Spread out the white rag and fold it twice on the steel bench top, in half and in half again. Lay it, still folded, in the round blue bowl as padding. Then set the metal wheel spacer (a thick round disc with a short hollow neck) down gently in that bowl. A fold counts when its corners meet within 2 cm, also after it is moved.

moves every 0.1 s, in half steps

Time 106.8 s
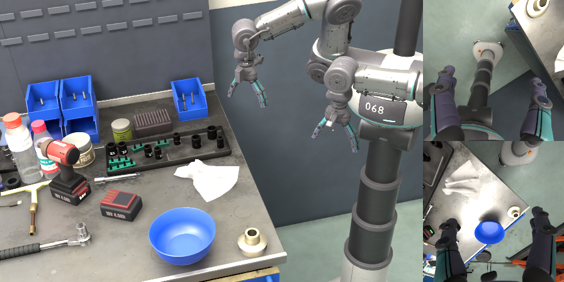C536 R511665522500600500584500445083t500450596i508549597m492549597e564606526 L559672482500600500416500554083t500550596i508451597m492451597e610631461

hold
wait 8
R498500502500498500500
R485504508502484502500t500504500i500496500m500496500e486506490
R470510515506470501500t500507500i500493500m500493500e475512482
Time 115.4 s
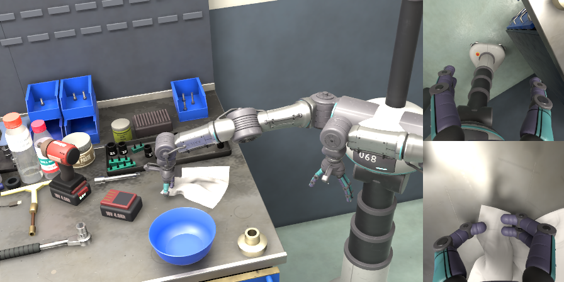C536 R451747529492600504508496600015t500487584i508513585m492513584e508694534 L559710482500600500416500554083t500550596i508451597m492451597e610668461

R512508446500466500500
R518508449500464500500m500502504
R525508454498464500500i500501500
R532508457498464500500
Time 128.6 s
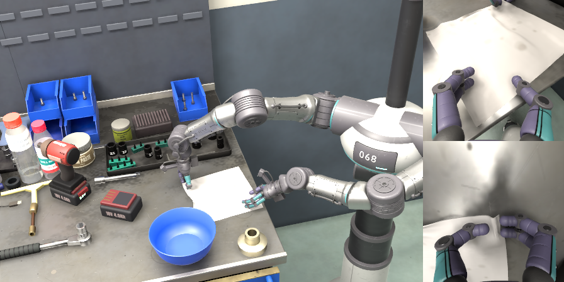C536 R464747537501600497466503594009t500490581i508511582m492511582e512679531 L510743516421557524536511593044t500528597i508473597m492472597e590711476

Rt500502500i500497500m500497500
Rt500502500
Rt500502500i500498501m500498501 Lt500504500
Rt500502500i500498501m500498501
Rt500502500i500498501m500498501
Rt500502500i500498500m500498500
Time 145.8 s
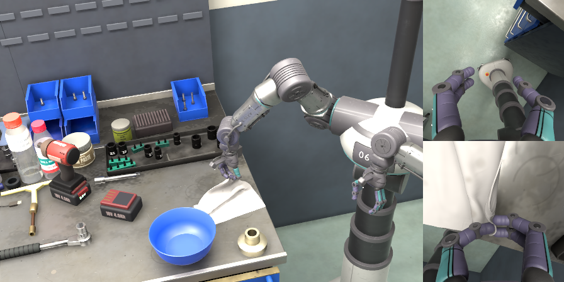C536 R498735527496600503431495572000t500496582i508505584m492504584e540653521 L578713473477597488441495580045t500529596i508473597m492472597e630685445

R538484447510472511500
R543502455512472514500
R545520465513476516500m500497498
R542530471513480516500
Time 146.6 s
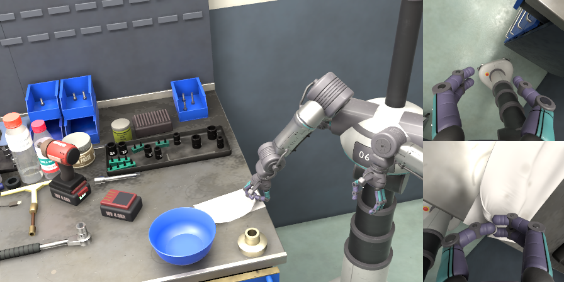C536 R514742512472595515417468546000t500496583i508504585m492503584e560658507 L578713473477597488441495580045t500529596i508473597m492472597e630685445

hold
hold
hold
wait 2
R502498502
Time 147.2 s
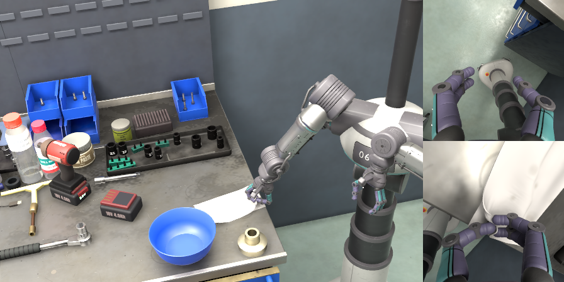C536 R514743512471595515417467545000t500496583i508504585m492503584e560658507 L578713473477597488441495580045t500529596i508473597m492472597e630685445

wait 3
Rt500503498i500497498m500498499
Rt500496500i500503499m500505500
Rt500489502i500510500m500511501
Rt500487502i500512500m500512501
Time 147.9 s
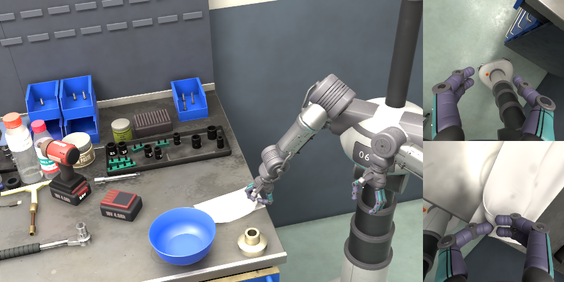C536 R515743512471595515417467545008t500490584i508509584m492510584e561658507 L578713473477597488441495580045t500529596i508473597m492472597e630685445

Rt500490502m500509501
hold
Rt500498500i500502500
hold
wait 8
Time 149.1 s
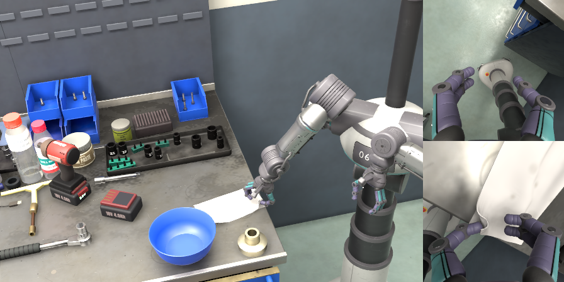C536 R515743512471595515417467545023t500482584i508516584m492516585e561658507 L578713473477597488441495580045t500529596i508473597m492472597e630685445

R504488497497502492500
R511472494491504481500
R509462493486508476500
R501458494486512476500
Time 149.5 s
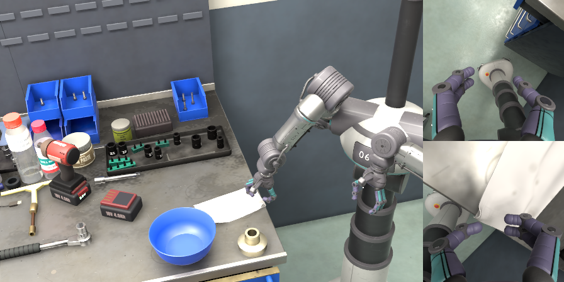C536 R516738510482598510416480550023t500482584i508516584m492516585e559654511 L578713473477597488441495580045t500529596i508473597m492472597e630685445

R489460494487518480500
R474462492488524486500
R465462493490526487500
R463462494492526487500
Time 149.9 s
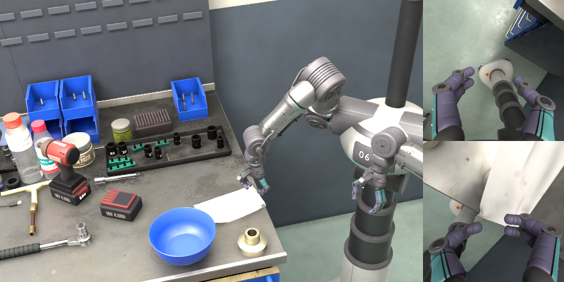C536 R512730509496600503423495564023t500482584i508516584m492516585e555651516 L578713473477597488441495580045t500529596i508473597m492472597e630685445

R473472496494520491500
R488486498497510496500
hold
hold
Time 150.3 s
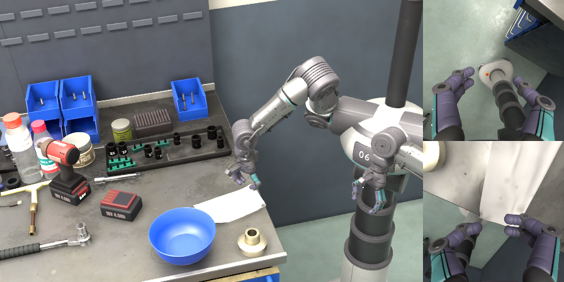C536 R508726508500600500429500571023t500482584i508516584m492516585e553651516 L578713473477597488441495580045t500529596i508473597m492472597e630685445

hold
Rt500499502i500501502m500502502
Rt500492509i500509509m500509509
Rt500481512i500521512m500521512
Rt500474510i500525510m500525510
Rt500478504i500521504m500521504
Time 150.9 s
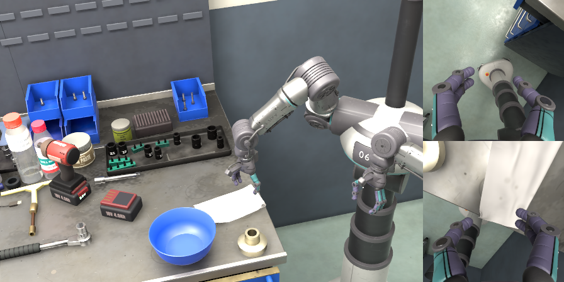C536 R508726508500600500429500571059t500465597i508535597m492535597e553651516 L578713473477597488441495580045t500529596i508473597m492472597e630685445

Rt500485499i500513500m500513500
Ri500507499m500507499
hold
Rt500499500i500501500m500501500
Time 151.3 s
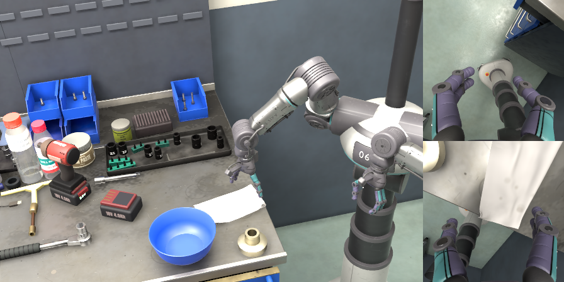C536 R508726508500600500429500571083t500450596i508549597m492549597e553651516 L578713473477597488441495580045t500529596i508473597m492472597e630685445

R498500500500514500500t500504500i500495500m500496500
R492500501500534500500t500508500i500491500m500492500
R488500502500546500500t500510500i500489500m500490500
R488500502500550500500t500511500i500490500m500489500
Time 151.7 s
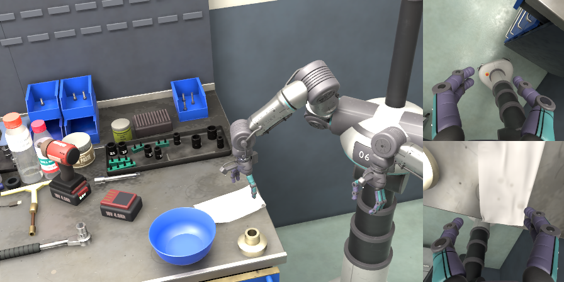C536 R506726508500600500450500586069t500459596i508539597m492540597e553652515 L578713473477597488441495580045t500529596i508473597m492472597e630685445

R490500502500552500500t500509500i500490500m500489500
R490498502500552500500t500507500i500490500m500489500
R488500502500552500500t500505500i500496500m500496500
R488500502500552500500t500505500i500496500m500496500
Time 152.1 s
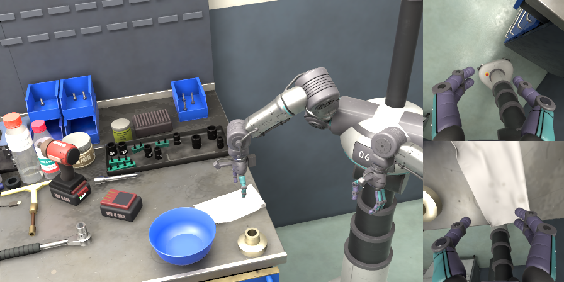C536 R504726509500600500482500598052t500467596i508530597m492530597e552655512 L578713473477597488441495580045t500529596i508473597m492472597e630685445

R488500502500552500500t500497500i500497500
R490500504500550500500t500502500i500492499m500493499
R490498502500550500500t500499500i500499500m500499500e493506497
R488498502500552500500t500504500e490502504
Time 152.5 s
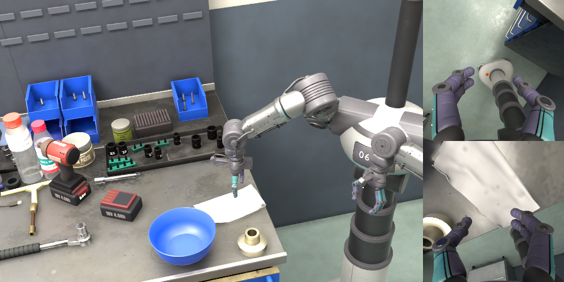C536 R502726509501600500520500598046t500468597i508525597m492526597e551657510 L578713473477597488441495580045t500529596i508473597m492472597e630685445

R488500502500552502500m500502500e492504499
R488500502500550502500e495510493
R490500502500550500500
R490500502500552500500
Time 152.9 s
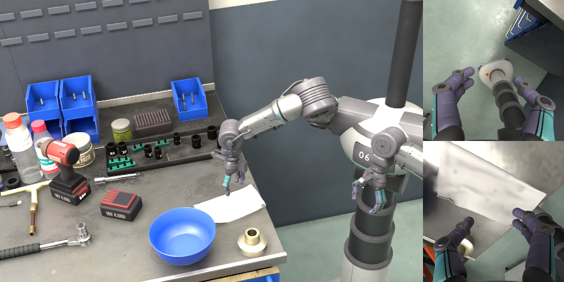C536 R499726510500600500560500580045t500471597i508527597m492528597e550659509 L578713473477597488441495580045t500529596i508473597m492472597e630685445

R488498502500552500500
R488500502500552500500
R488500504500550500500
R490500502498550500500
